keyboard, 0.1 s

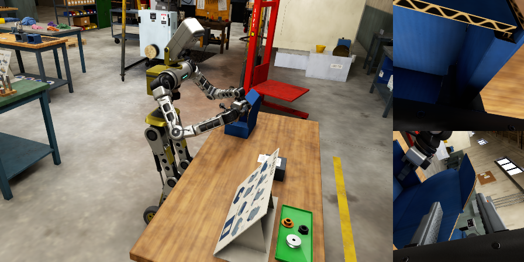R 309 657 1580, 53 1 85, 8 -100 -4, 50. L 411 858 1820, 41 89 -18, 41 0 91, 9. Base. Camera 887, 2 47 88, 100 -4 0

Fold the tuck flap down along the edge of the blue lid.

R> r2 s2 x10 L> x8
